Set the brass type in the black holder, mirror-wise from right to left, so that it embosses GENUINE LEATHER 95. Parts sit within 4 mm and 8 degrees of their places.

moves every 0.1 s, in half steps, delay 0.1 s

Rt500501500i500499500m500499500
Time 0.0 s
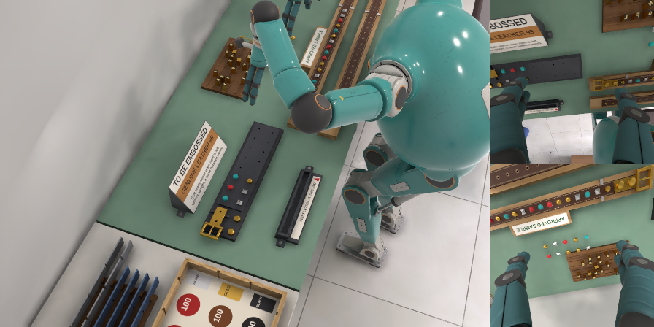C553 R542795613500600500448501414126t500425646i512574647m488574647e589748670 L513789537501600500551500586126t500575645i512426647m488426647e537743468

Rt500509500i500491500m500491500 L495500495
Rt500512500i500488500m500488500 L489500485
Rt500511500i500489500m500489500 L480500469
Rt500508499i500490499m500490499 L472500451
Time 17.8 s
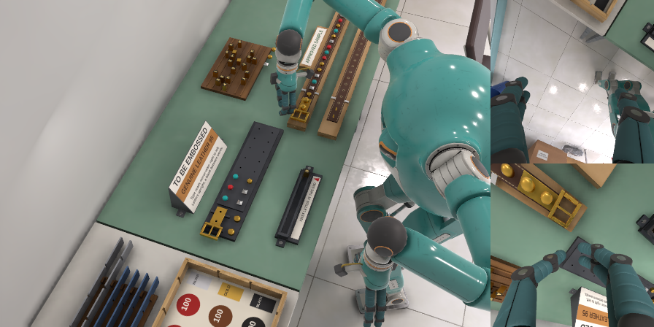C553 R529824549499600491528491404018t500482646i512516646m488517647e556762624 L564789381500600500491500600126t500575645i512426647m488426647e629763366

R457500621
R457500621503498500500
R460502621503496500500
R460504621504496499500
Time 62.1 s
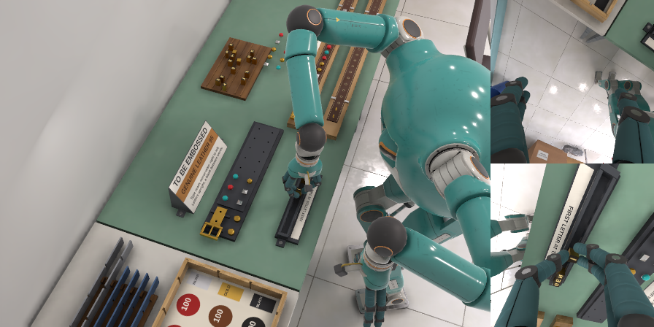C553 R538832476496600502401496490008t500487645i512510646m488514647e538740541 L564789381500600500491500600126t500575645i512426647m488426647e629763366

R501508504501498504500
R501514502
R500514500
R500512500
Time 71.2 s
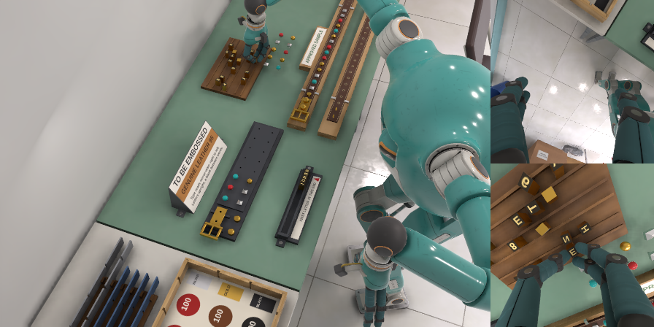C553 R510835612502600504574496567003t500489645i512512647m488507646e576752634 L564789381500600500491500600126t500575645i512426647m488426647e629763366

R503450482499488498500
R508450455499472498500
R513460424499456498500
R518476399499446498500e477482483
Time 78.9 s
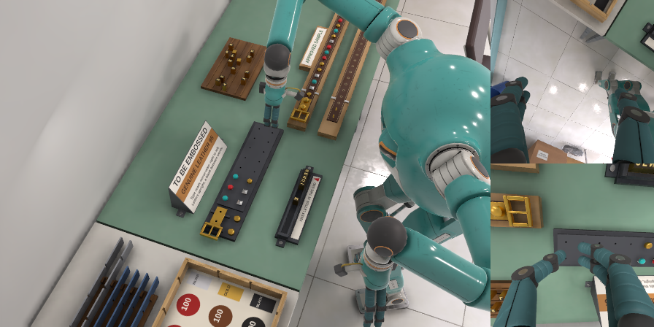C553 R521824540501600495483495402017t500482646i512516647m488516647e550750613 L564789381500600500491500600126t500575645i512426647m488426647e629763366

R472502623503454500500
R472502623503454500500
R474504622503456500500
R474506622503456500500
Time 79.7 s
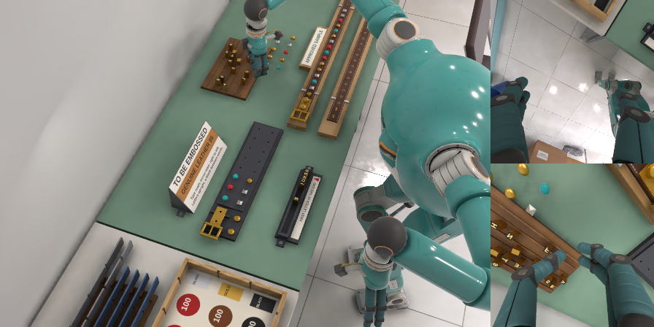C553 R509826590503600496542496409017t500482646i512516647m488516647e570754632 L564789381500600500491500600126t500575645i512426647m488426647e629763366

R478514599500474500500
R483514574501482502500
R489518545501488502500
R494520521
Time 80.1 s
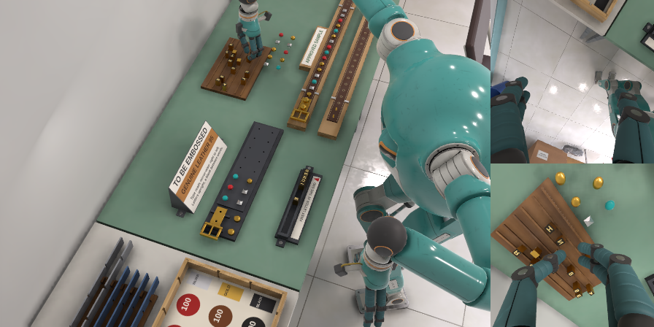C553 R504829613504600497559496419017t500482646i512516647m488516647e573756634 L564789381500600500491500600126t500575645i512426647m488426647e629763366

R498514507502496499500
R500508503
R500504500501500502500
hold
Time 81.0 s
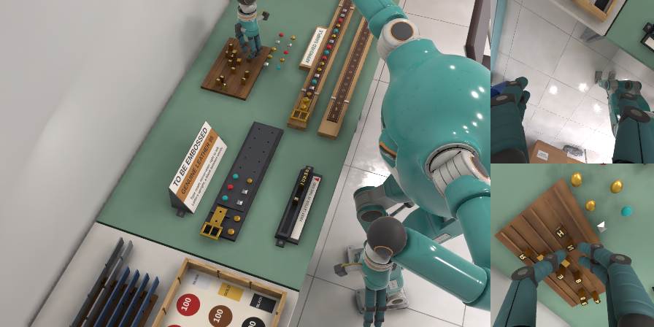C553 R504832615504600498561496421017t500482646i512516647m488516647e572757634 L564789381500600500491500600126t500575645i512426647m488426647e629763366

R496520501
R497522500
R500518500
R500512500
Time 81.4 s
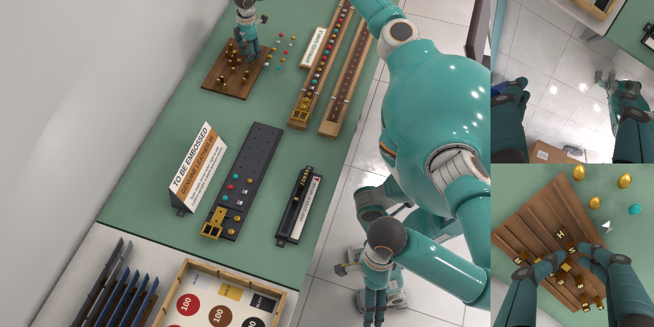C553 R503837615504600498561495421017t500482646i512516647m488516647e571758633 L564789381500600500491500600126t500575645i512426647m488426647e629763366

R502506499
hold
R500500500
hold
Rt500505500i500495500m500496500
Rt500504499i500497499m500498499
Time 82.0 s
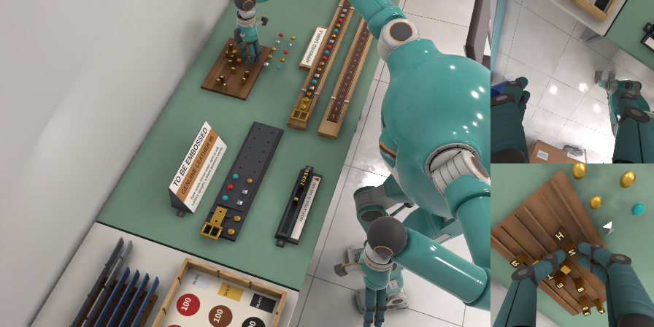C553 R503838615504600498561495421017t500482646i512516647m488516647e571758633 L564789381500600500491500600126t500575645i512426647m488426647e629763366

Rt500505498i500496499m500497499
Rt500502500i500499500m500499500
Rt500503499i500497499m500498500
hold
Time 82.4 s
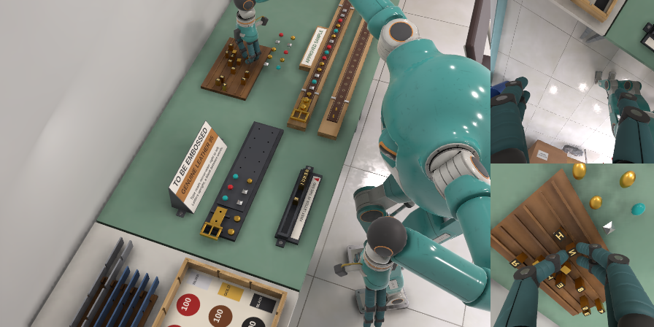C553 R503838615504600498561495421011t500486645i512514647m488513646e570758633 L564789381500600500491500600126t500575645i512426647m488426647e629763366

Rt500503499i500496499
hold
R498500501
Rm500499500
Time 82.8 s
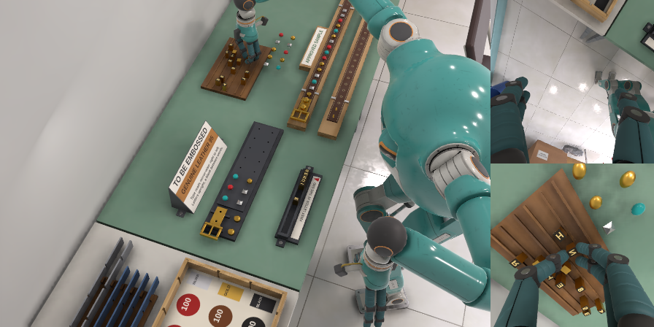C553 R503838615504600498561495421009t500487645i512513647m488512646e570759633 L564789381500600500491500600126t500575645i512426647m488426647e629763366

hold
hold
R498498501
R498490501
R499480498
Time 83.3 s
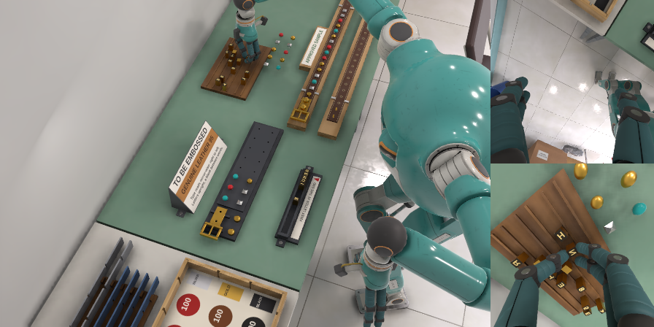C553 R503837615504600498561495421009t500487645i512513647m488511646e570759633 L564789381500600500491500600126t500575645i512426647m488426647e629763366

R502466499
R503452495
R509448471e507482499
R514454440e502482496
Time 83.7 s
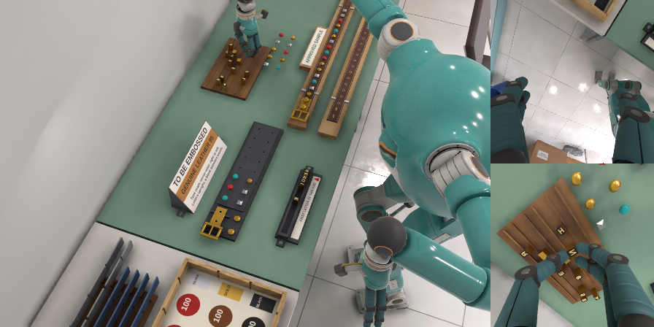C553 R504827613504600498561496421009t500487645i512513647m488511646e572756633 L564789381500600500491500600126t500575645i512426647m488426647e629763366

R523470411500498500500e493486492
R528482390
R530490383
R529492381500498500500
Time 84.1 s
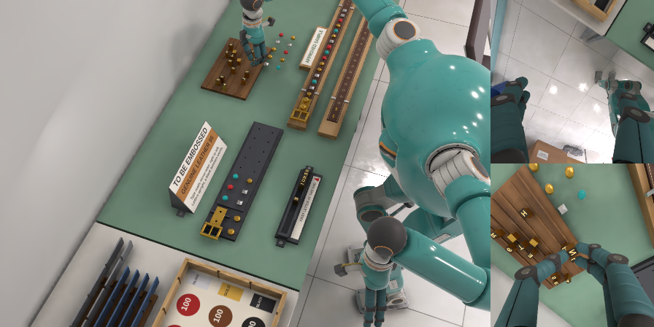C553 R509823590504600498562496421009t500487645i512513647m488511646e570753631 L564789381500600500491500600126t500575645i512426647m488426647e629763366

R530494380
R530496380499498498500e453490464
R530498383499498498500i500495498e448486456
R530498380e442488447
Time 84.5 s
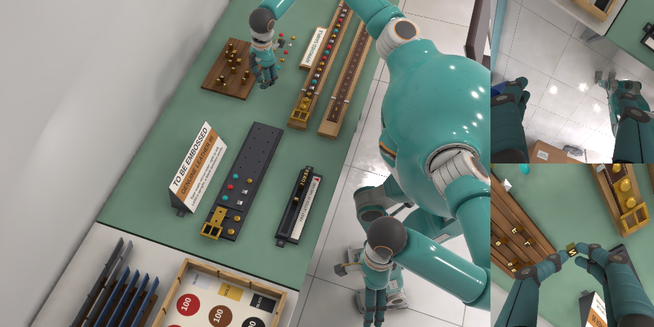C553 R515822568504600499563496422009t500487645i512513647m488511646e562752626 L564789381500600500491500600126t500575645i512426647m488426647e629763366

R532500382499498498500e440494441
R532502382499496498500e439492431
R530502380e440492423
R530504380498498501500e442496413
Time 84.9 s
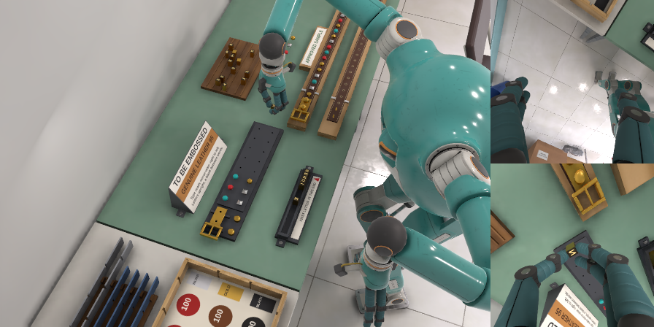C553 R523822538504600499564496424008t500486645i512513647m488511646e546750608 L564789381500600500491500600126t500575645i512426647m488426647e629763366

R530506380498498501500e446496406
R532508382e453496398
R532510382499498498500e459500390
R532512382e467502390
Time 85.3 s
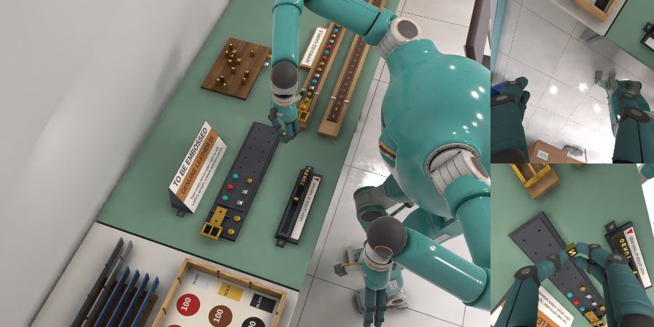C553 R529823516504600499565497424008t500486645i512513647m488511646e537749592 L564789381500600500491500600126t500575645i512426647m488426647e629763366

R532512382498498501500
R531514387
R526516405500498500500
R519516427
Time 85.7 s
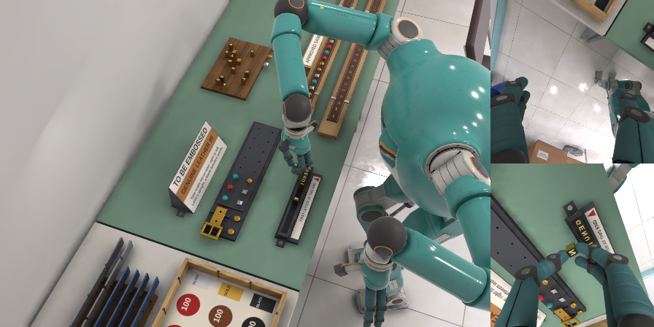C553 R536826490504600499566497425008t500486645i512513647m488511646e531750566 L564789381500600500491500600126t500575645i512426647m488426647e629763366

R511518455e500510455
R507520478e500508476
R502516493e499506496
R499510498e499506498
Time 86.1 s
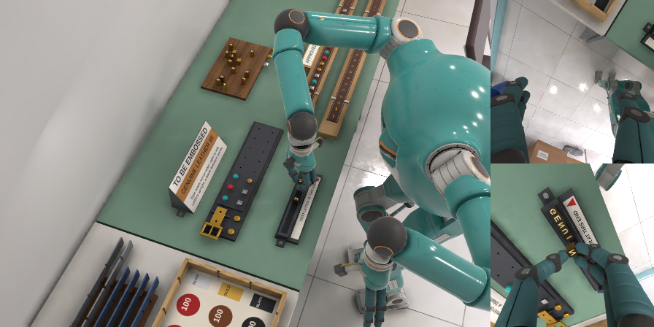C553 R538831482504600499567497426008t500486645i512513647m488511646e531754554 L564789381500600500491500600126t500575645i512426647m488426647e629763366

Re500500500
hold
hold
R501500502
hold
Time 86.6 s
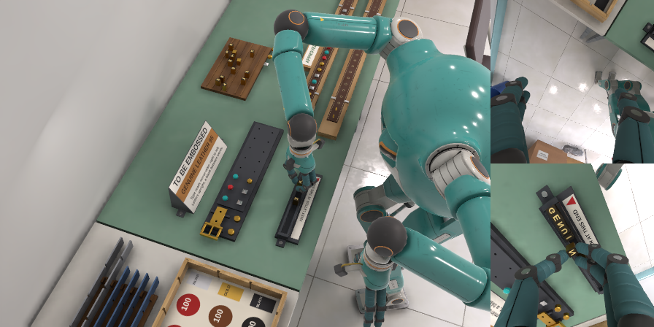C553 R538831482504600499567497426008t500486645i512513647m488511646e531754554 L564789381500600500491500600126t500575645i512426647m488426647e629763366

hold
hold
R503502500499500498500
R506504500497498497500
R504510499
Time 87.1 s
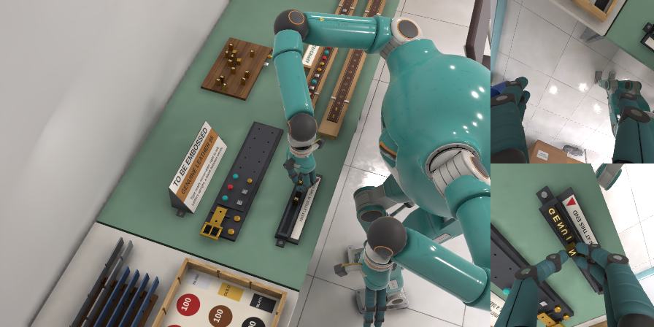C553 R539832482505600499567496426008t500486645i512513647m488511646e531754555 L564789381500600500491500600126t500575645i512426647m488426647e629763366

R502514499499500498500
R500514500
R500514500
R500514500
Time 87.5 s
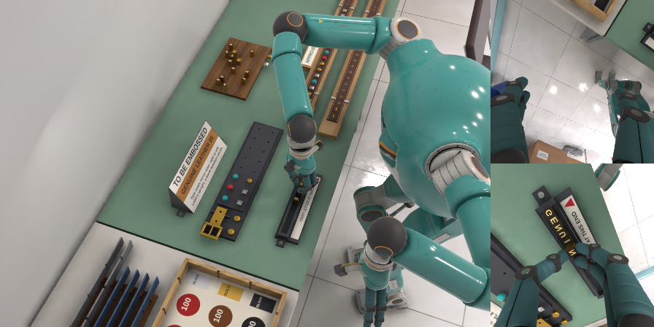C553 R539834482506600498567494426008t500486645i512513647m488511646e530756555 L564789381500600500491500600126t500575645i512426647m488426647e629763366

R500512500
R498512501
R500512503
hold
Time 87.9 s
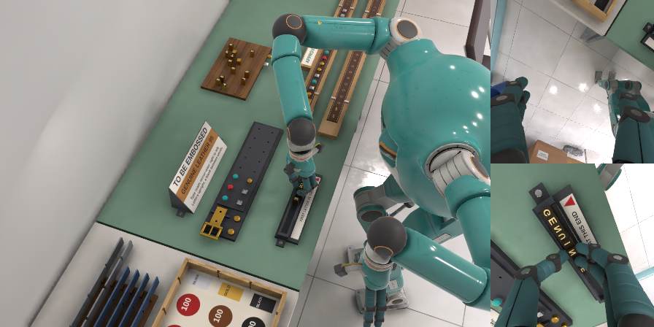C553 R539837482506600498567495426008t500486645i512513647m488511646e530758555 L564789381500600500491500600126t500575645i512426647m488426647e629763366

R503502503
hold
hold
hold
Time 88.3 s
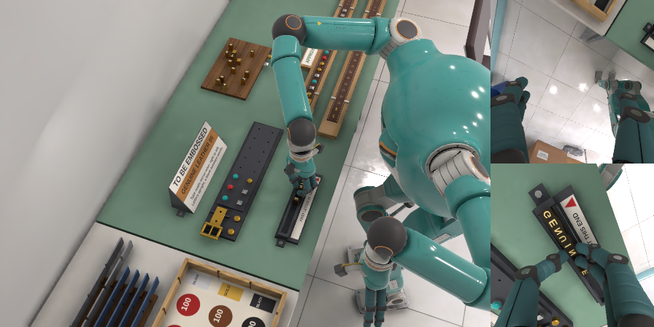C553 R539838482506600498567495426008t500487645i512513647m488511646e530758555 L564789381500600500491500600126t500575645i512426647m488426647e629763366

hold
Rt500501500i500498499
Rt500499500i500499500
Rt500498500i500502500m500502500
Rt500497500i500503500m500503500
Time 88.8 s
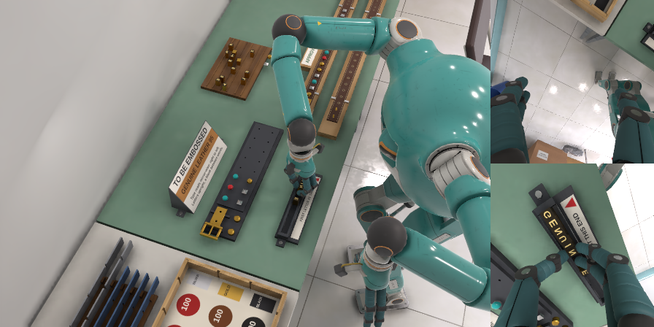C553 R539838482506600498567495426009t500486645i512513647m488511646e530758555 L564789381500600500491500600126t500575645i512426647m488426647e629763366

Rt500497500m500504500
hold
hold
Rt500499500m500502500
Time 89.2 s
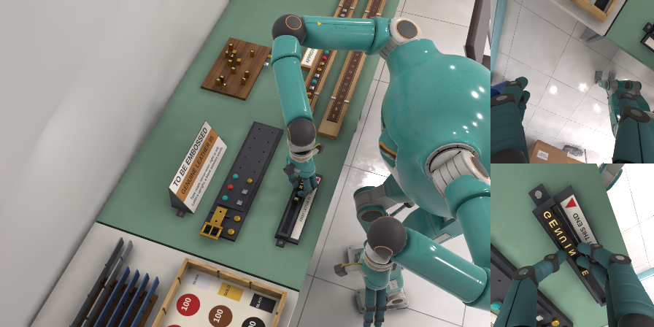C553 R539838482506600498567495426015t500483645i512516647m488515646e530758555 L564789381500600500491500600126t500575645i512426647m488426647e629763366

hold
R502500499
R502494499m500501501
R503486500
R500474503
R498460507500502500500
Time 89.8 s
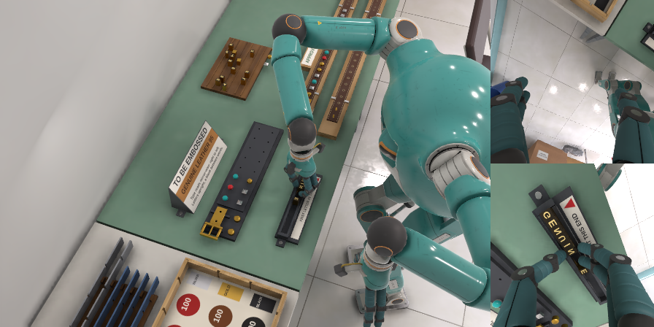C553 R540836482506600498567494426017t500482645i512516647m488517647e530756556 L564789381500600500491500600126t500575645i512426647m488426647e629763366

R491456526500504500500e505470530
R481464560500506500500e506468561
R470476587501506502500
R465484605501508502500
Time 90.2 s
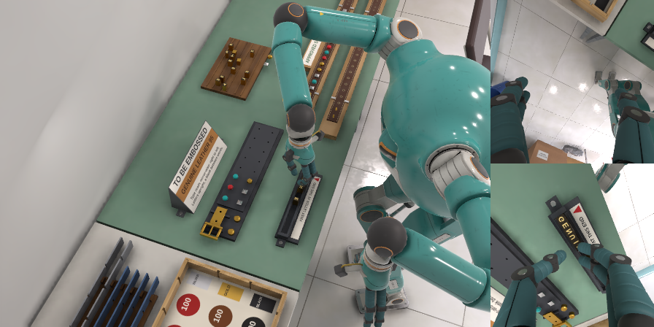C553 R538828489505600497565495424017t500482645i512516647m488517647e531752563 L564789381500600500491500600126t500575645i512426647m488426647e629764366

R463488612500510500500
R463490612500512500500e528492611
R463492612501512502500e536490601
R464492614501512502500e543496601
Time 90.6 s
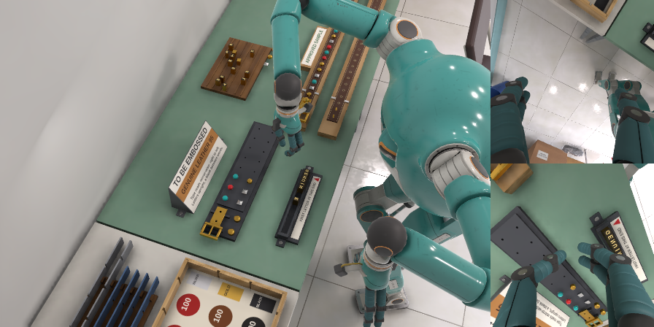C553 R529825516504600497558495419017t500482645i512516647m488517647e537749592 L564789381500600500491500600126t500575645i512426647m488426647e629763366

R463496615501514502500e548504597
R462496614501514502500e550506584
R464498614501514502500e554508580
R464500614501514502500e557504570
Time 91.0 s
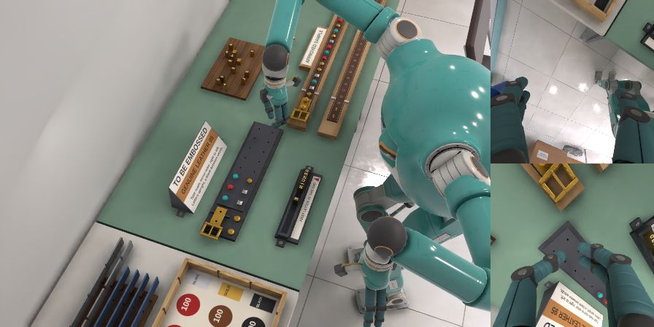C553 R522824537503600496551495414017t500482645i512516647m488517647e545750608 L564789381500600500491500600126t500575645i512426647m488426647e629763366

R463500612501514502500
R463502612501514502500
R463504615501514502500
R463506615500514500500
